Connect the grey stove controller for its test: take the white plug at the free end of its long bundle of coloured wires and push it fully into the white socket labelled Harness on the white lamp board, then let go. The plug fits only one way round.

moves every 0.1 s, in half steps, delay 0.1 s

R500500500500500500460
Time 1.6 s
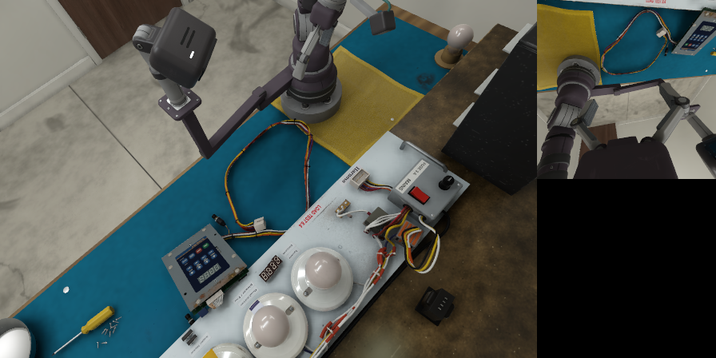C563 R509597353473596495453483413092e512568396

R509510489499504494460
R523528473498510482460
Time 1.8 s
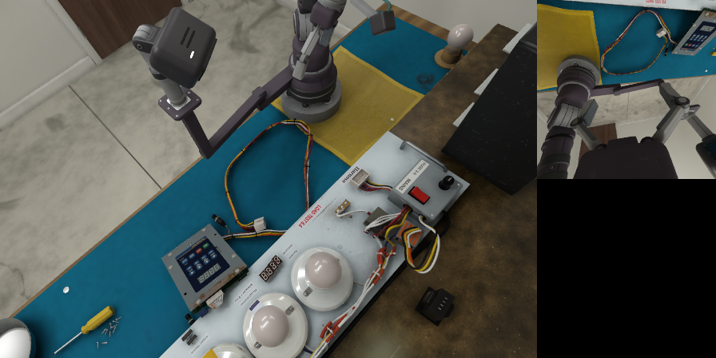C563 R509597353473596495453483413091e512568396

R544552450495520466460
R561572429493530452460
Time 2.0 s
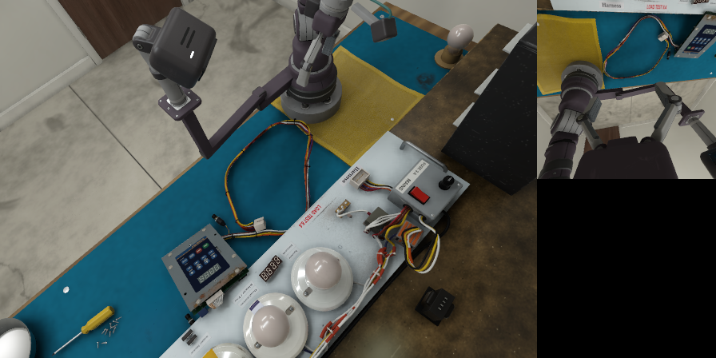C563 R511600351479598496449485415079e512569394

R567582416494542442466
R565584412496554440500
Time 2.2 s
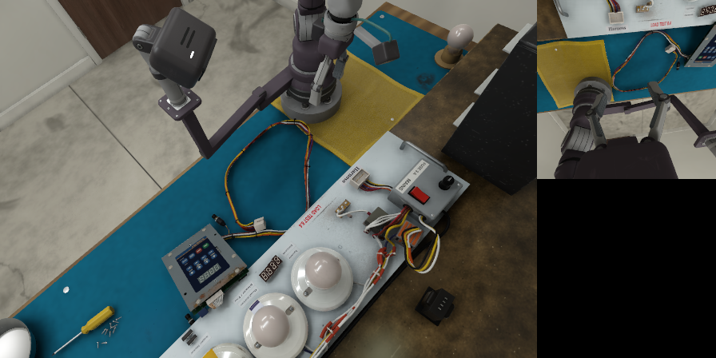C563 R517607344493600495439492421061e512569390

R553578414496562440500
R541572418498566444500
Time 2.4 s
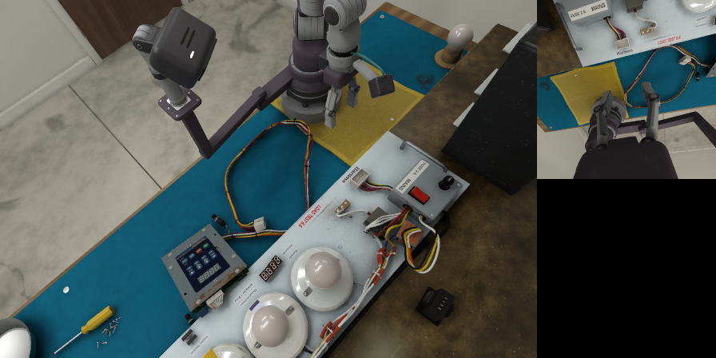C563 R522614336511599494427504432043e511571385

R526566422499570448500
R510562426501574451500
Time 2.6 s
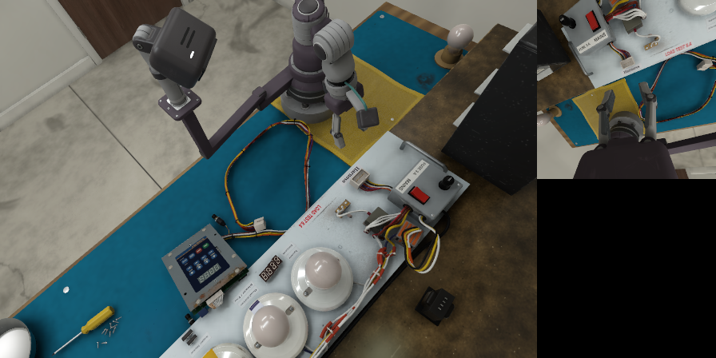C563 R526621329525596491416517448041e509573380

R491558431502576455500
R475556435504578459500e480526468
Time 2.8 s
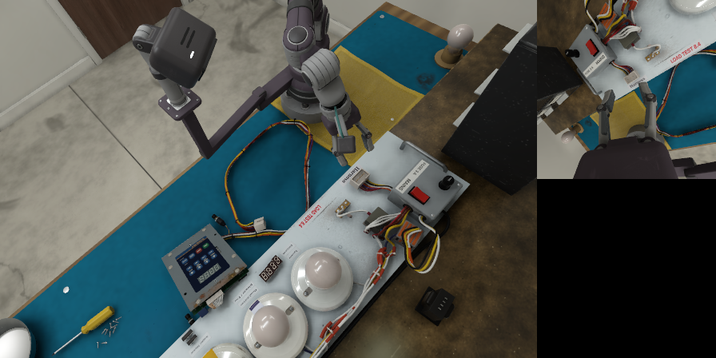C563 R526626323536592484410530468041e506575377

R458554443505580463500e484524472
R443556449506582467500e488524473
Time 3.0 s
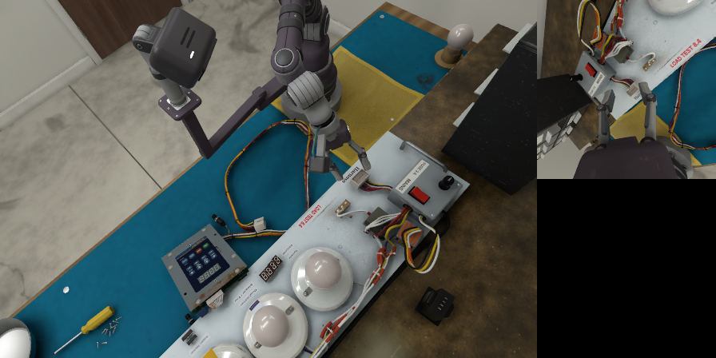C563 R524631317542587476409541489041e504578374

R426556458506584471500e487522478
R413558466507584475500e487522480
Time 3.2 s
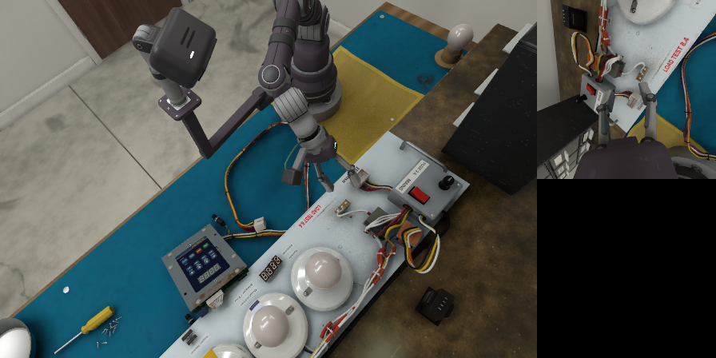C563 R519636313544584467414550512041e503580371

R398560478507584477500e487522482
R385562487507586481500e485526480
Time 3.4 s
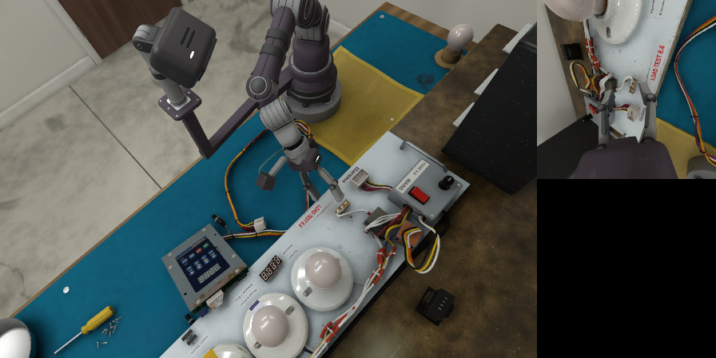C563 R511641310541581458424556534041e502582369

R375564501506586483500e485528480
R371564514506584485500e483530480
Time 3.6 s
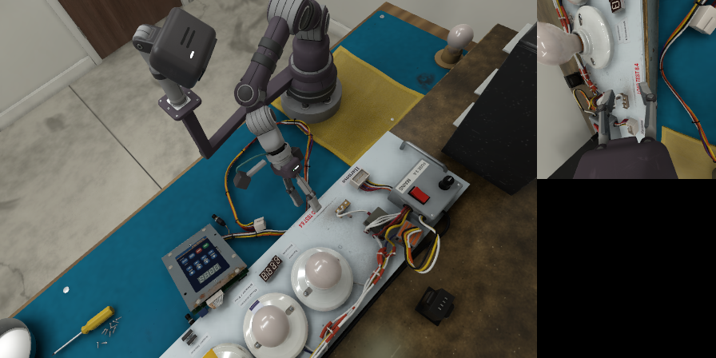C563 R501647309534580451439559553041e500584367

R374560523505576489500e483532480
R387552530505566493500e483532482
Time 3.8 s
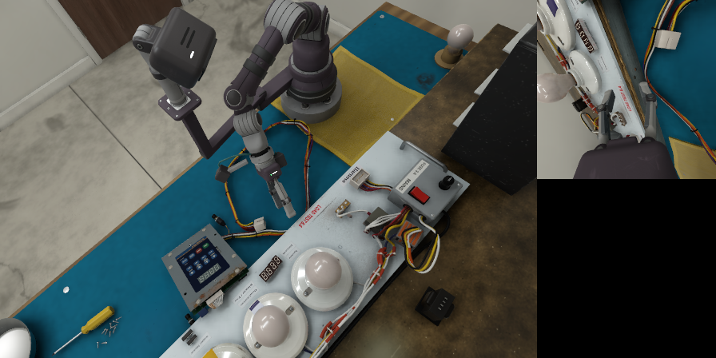C563 R490652311525579445457560567041e499587366

R409542529503552495500e488528486
R433532525504538497500e490524487
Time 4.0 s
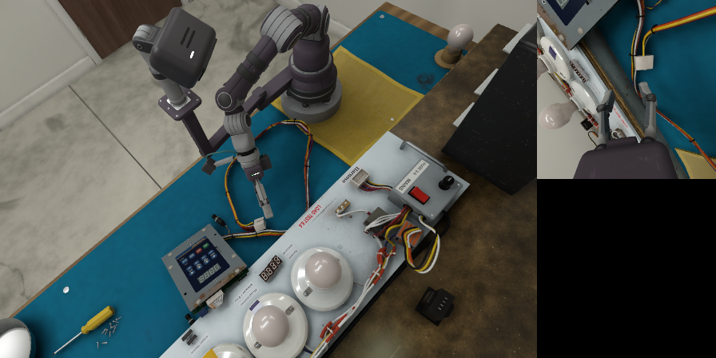C563 R480657313515580442473560575041e497590364

R458520518502524498500e495518491
R479510509502512500500
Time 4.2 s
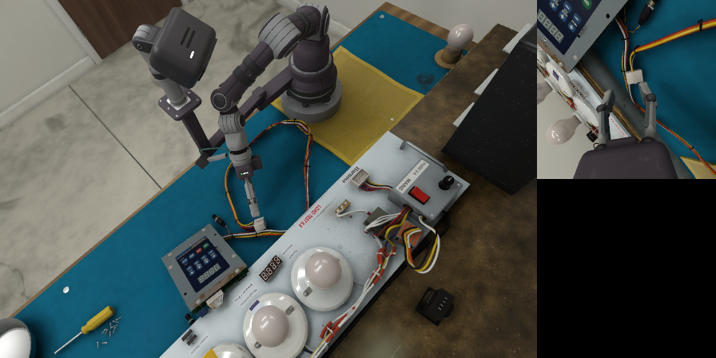C563 R474660315510580441482560578041e496592363

R492504503
hold
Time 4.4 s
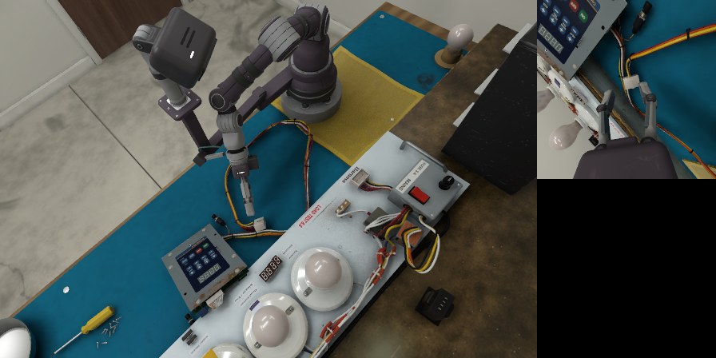C563 R473660316508580441484559579041e496593362

hold
R500502500
R503514495500502500500
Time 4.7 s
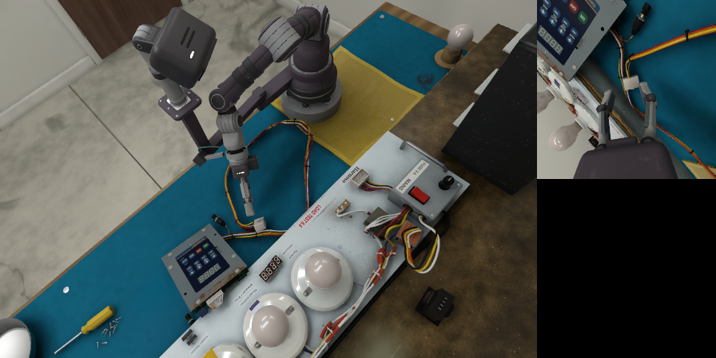C563 R472660316508581441484559579041e496593362

R505530489498504500500
R505542481498504500500
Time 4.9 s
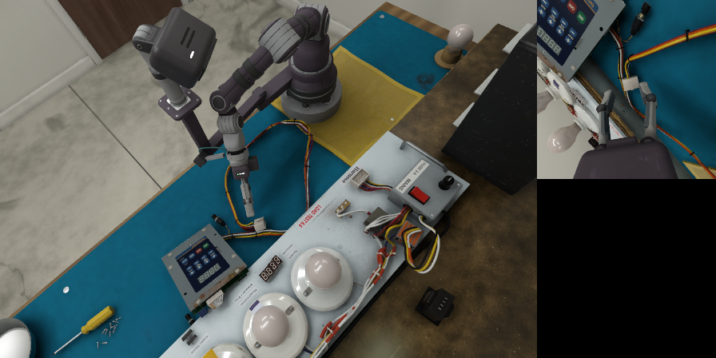C563 R473662316508581441485559579041e496594362

R505546477
R505538477500502500500
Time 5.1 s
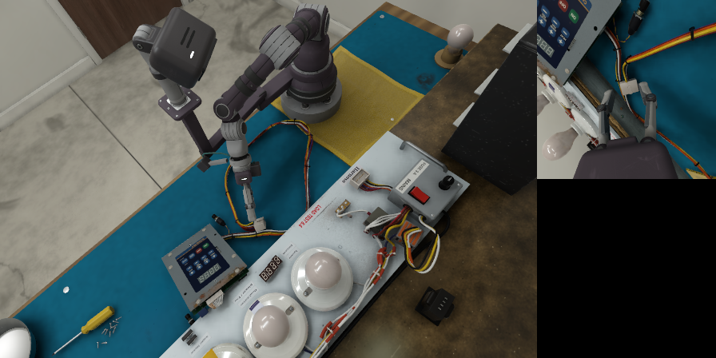C563 R473666314507580441486560579041e496596361

R504528481
R502518488
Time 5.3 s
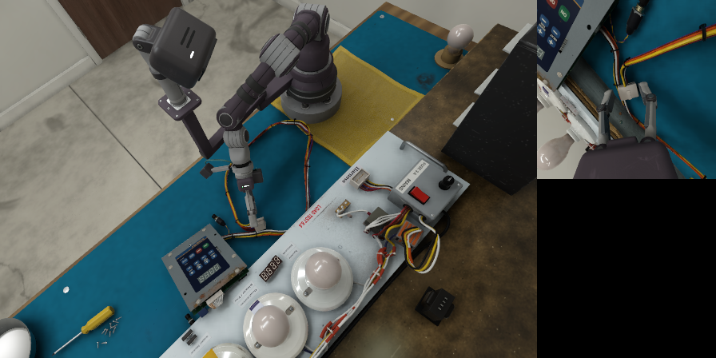C563 R474669312507580441486560579041e495599360

R501510492
R499506496
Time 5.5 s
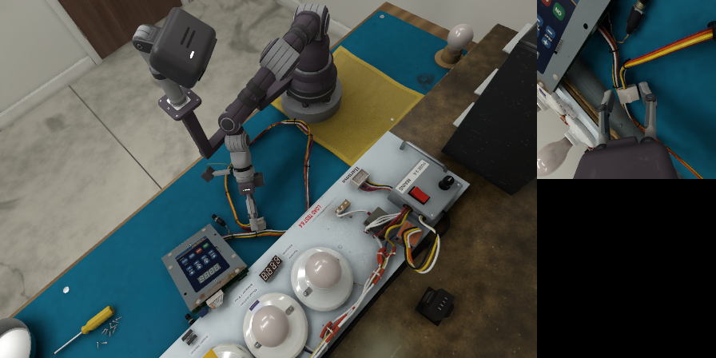C563 R474671311506580441486560579041e495601359

hold
R500502498
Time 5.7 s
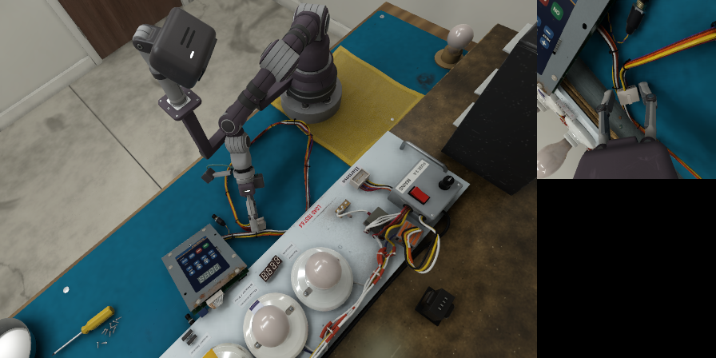C563 R474671310506580441486560579041e495601359

hold
R500500500500500500479
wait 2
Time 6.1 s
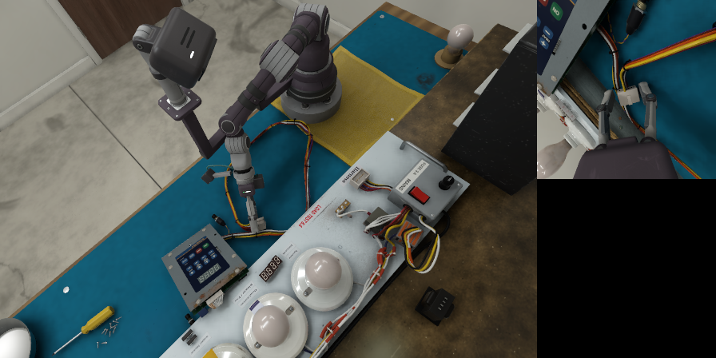C563 R474671310506580441486560579041e495602359

hold
hold
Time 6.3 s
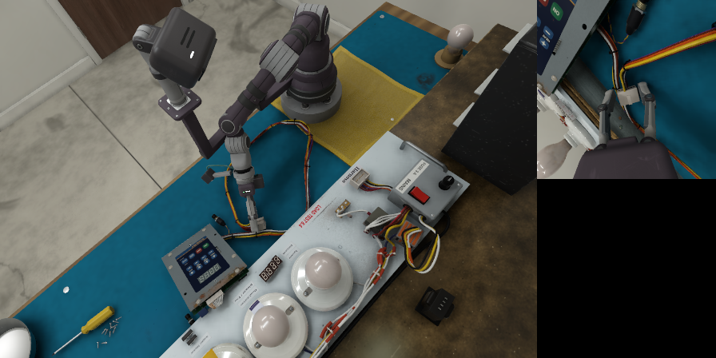C563 R474671310506580441486560579035e495602359

hold
hold
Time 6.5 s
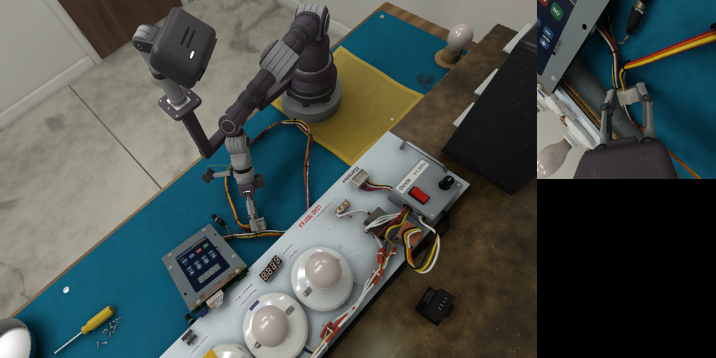C563 R474671310506580441486560579032e495602359

hold
hold
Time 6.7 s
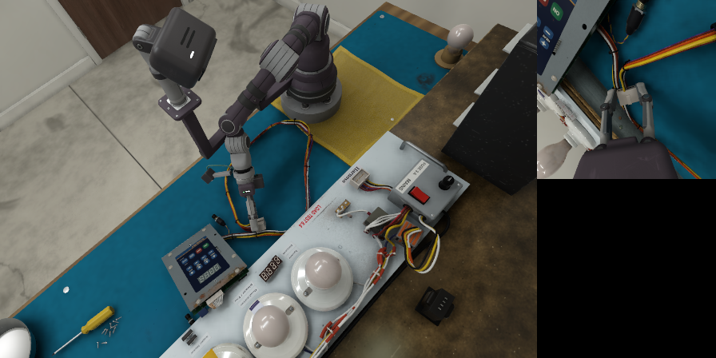C563 R474671310506580441486560579031e495602359

hold
R500490502499498506500
R501482504500494516500
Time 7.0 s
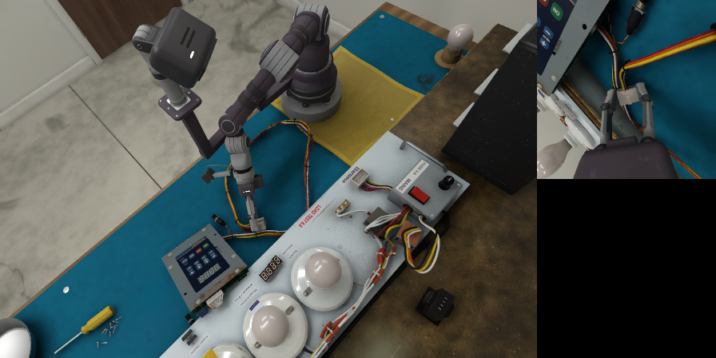C563 R474671310506580441486560579031e495602359

R499478506500486528500
R499480508499480540500
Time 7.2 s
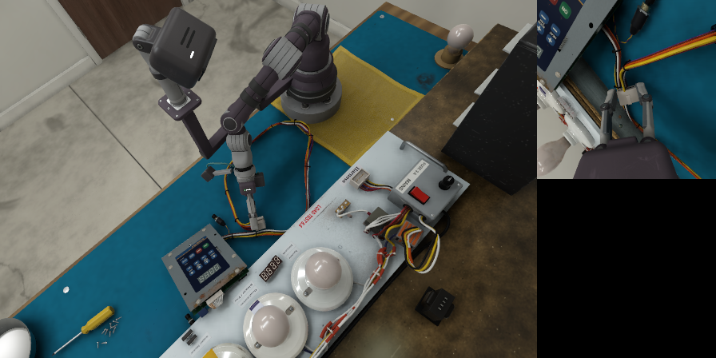C563 R474669311503580441481559579031e496600359

R497484508499478549500
R499488508497476551500
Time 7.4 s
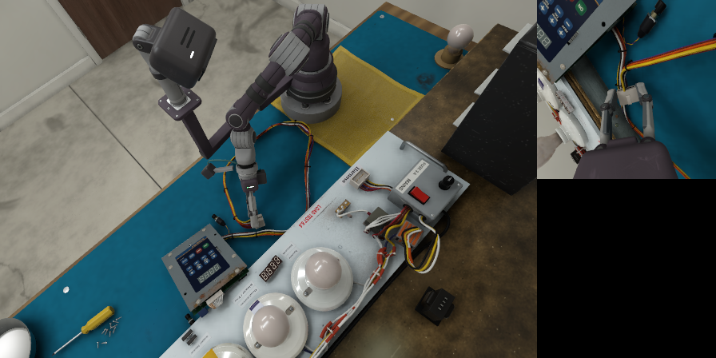C563 R474668311497580440469556577031e500598359

R499494506497476551500
R499496506497476551500
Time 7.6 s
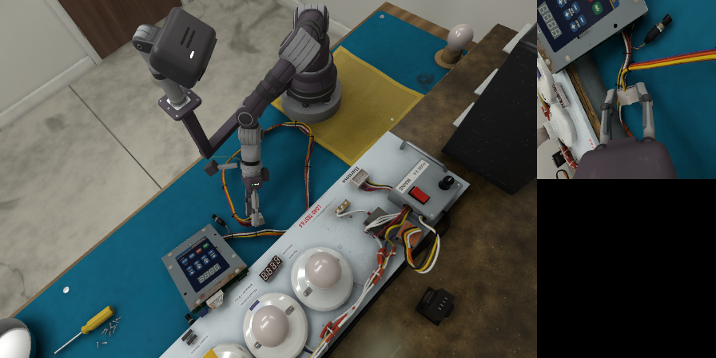C563 R473667312489578439455551574031e504596358

R499498506499476551500
R497500506499476553500
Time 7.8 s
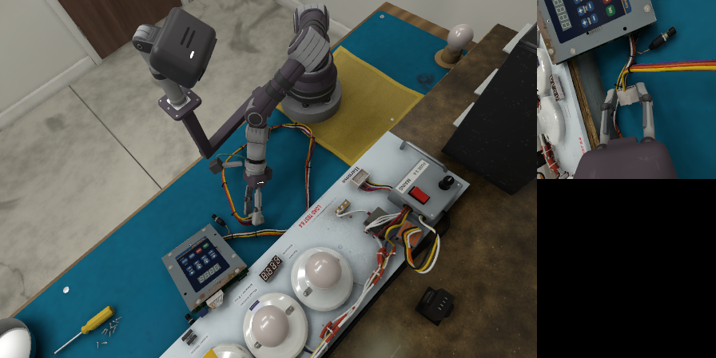C563 R473666313481575437442543569031e508596358

R499502506499476553500
R499504506497476553500
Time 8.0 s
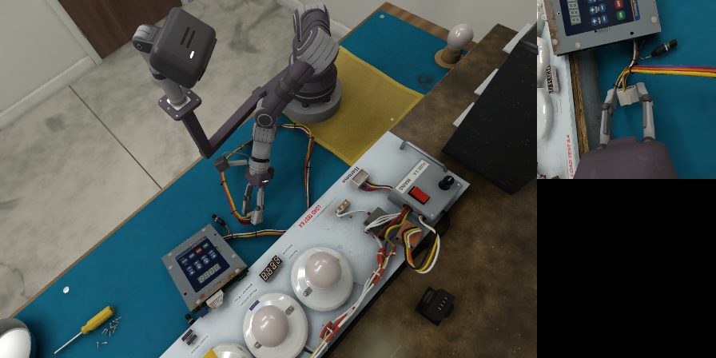C563 R473666313474572435431533565031e512597358

R499506506497476551500e545534492
R499510504499478549500
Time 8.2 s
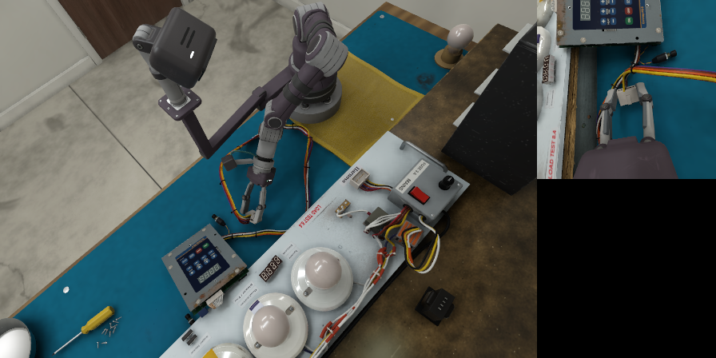C563 R473667314468567433422522559031e515598357

R501514504500480542500
R501516504499484534500
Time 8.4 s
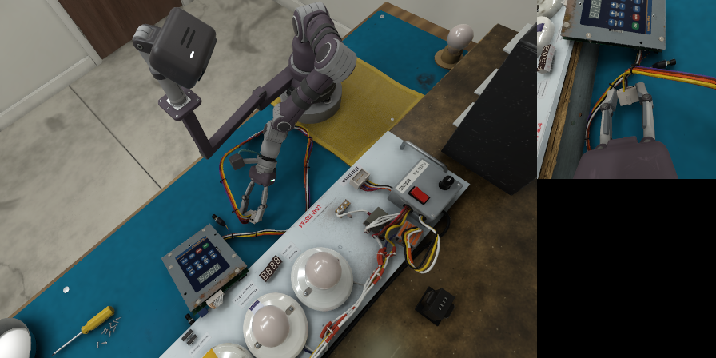C563 R473668314463561430416510554031e519602356

R503518508499490522500
R506516511
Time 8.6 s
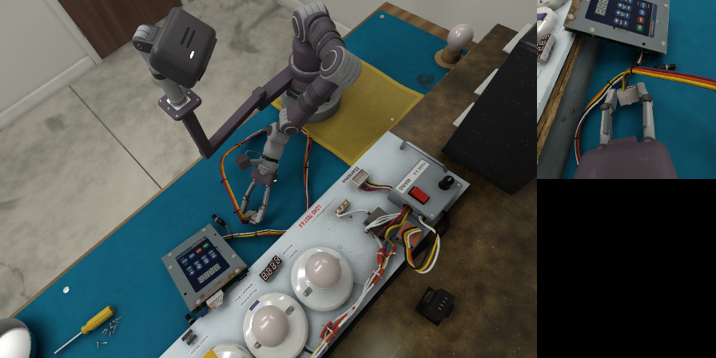C563 R473669315460557428413502549031e522605356

R508514513
R508510515
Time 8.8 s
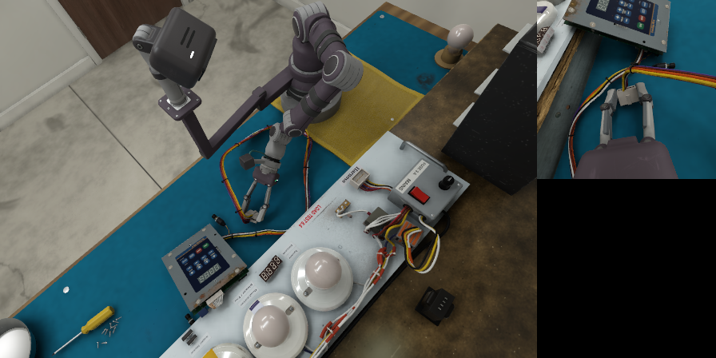C563 R473670316460556427413500548031e523608356

R511512519
R511512521
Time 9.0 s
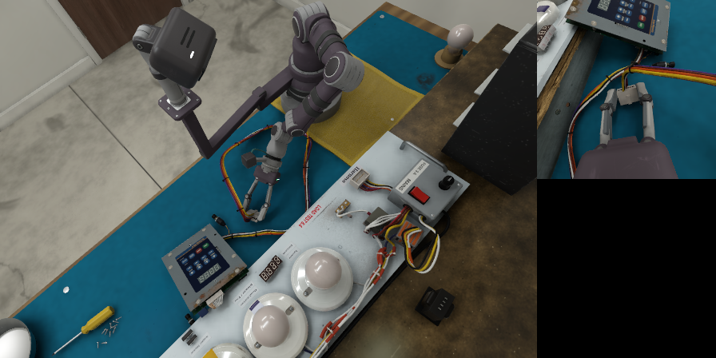C563 R474671316459554427412499548032e523608356

R511512523
R511510523
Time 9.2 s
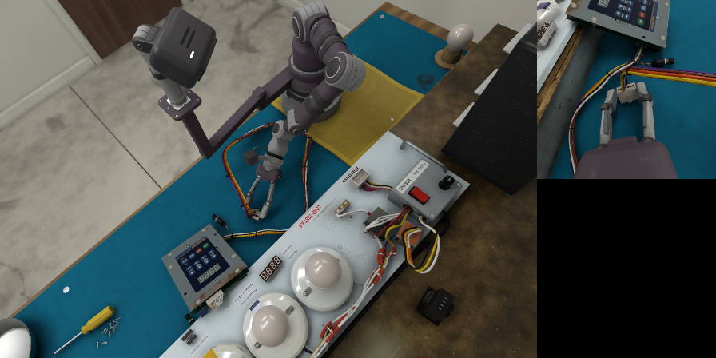C563 R475671318460555426412500548032e524608356

R511508525506502497500
R511506523
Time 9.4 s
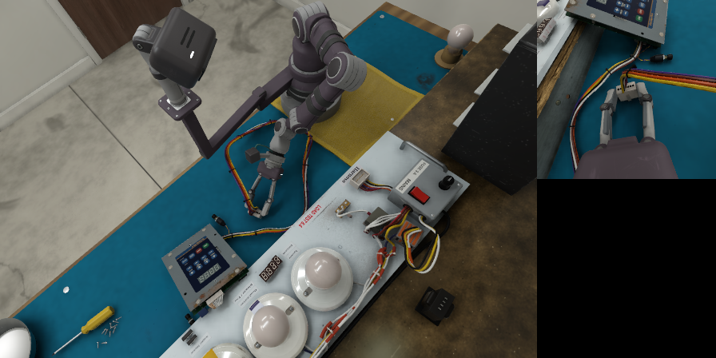C563 R476672320460555427412500548032e524608356

R508504517
R505502509504500497500
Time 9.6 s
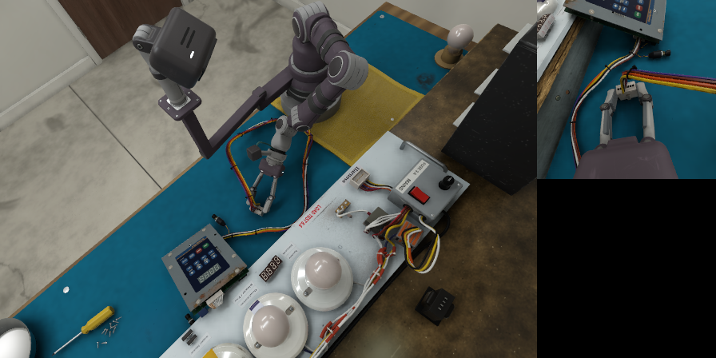C563 R477672321460556427412499548031e525608356

hold
hold
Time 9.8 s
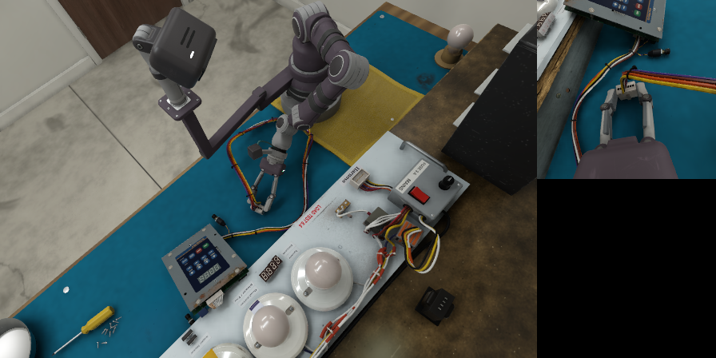C563 R477672322460556428412499548031e525608356

hold
R503504508511502492500
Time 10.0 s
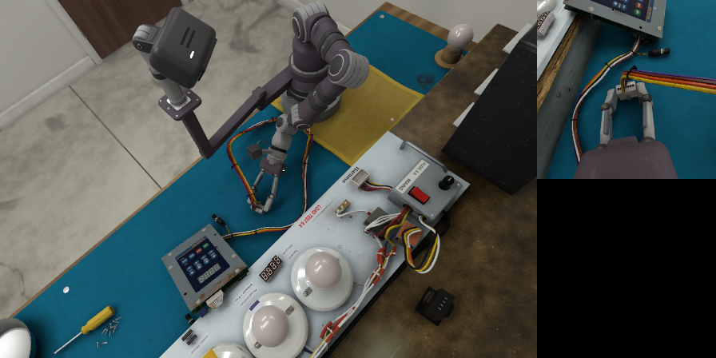C563 R477672322460557428412499548031e525607356

R504504514522502487500
R506504517534502481500
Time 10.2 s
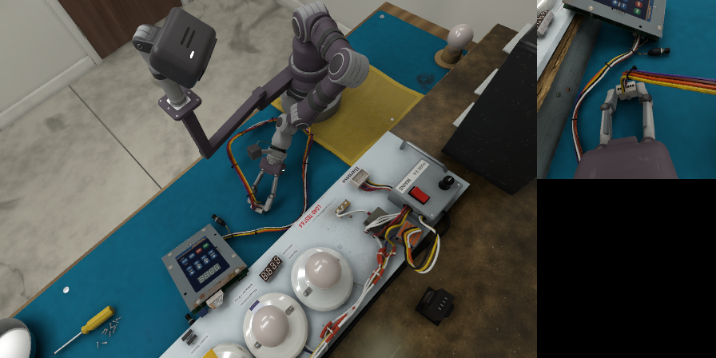C563 R477672322461559429412500548031e525607356

R508504517539502478500
R510504517541500476500
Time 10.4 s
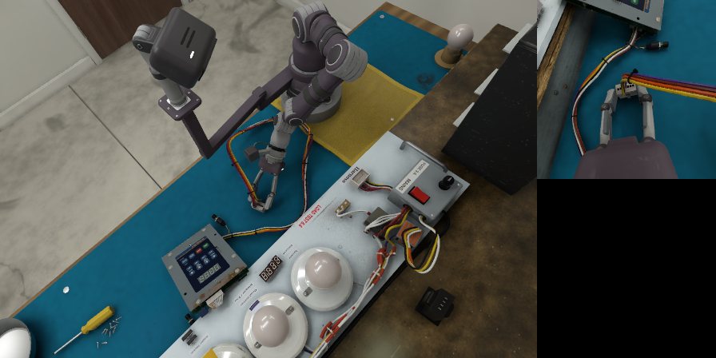C563 R477672324464568436413499549032e524603357

R512504514541500474500
R512504514543500474500
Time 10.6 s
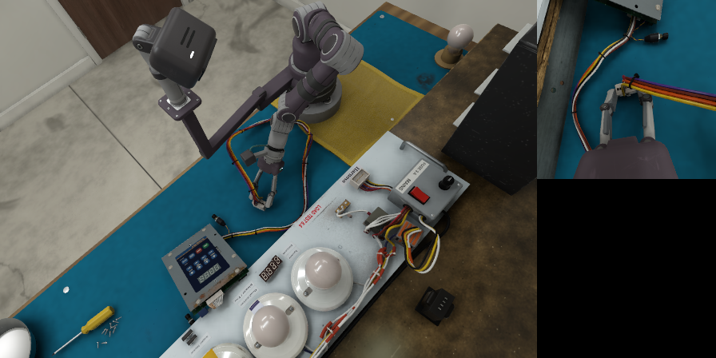C563 R478672325468577445413499549032e522599358

R512506514543500474500
R512508514543498476500
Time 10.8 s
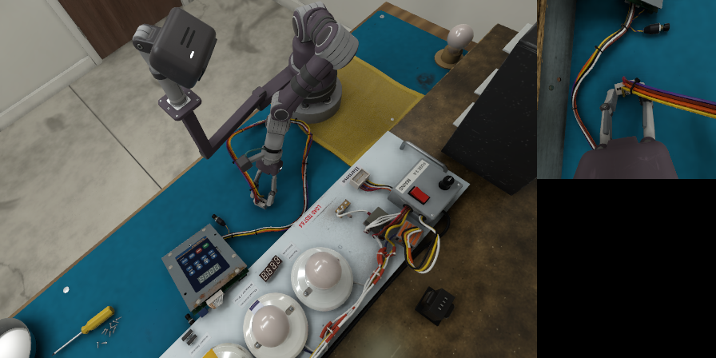C563 R479672326474585454413500549032e519596358

R510508515543498476500
R510510515541498476500
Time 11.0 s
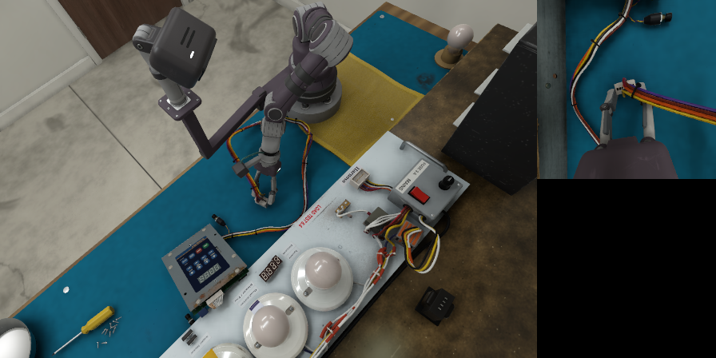C563 R479672326479591464413499549032e517595359

R510510515537500479500
R510512517532500482500
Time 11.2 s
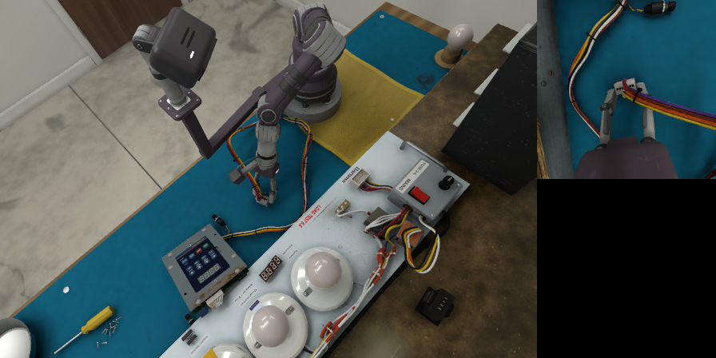C563 R480671327485596475413500549032e514595359

R510512517524500487500
R508512515
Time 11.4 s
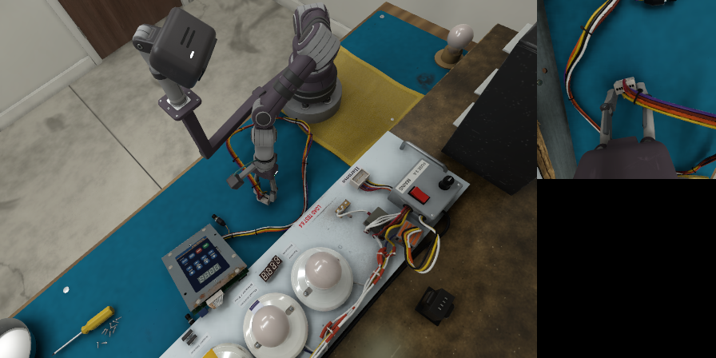C563 R480672328490598482413500549032e512595358

R508510513509500495500
hold
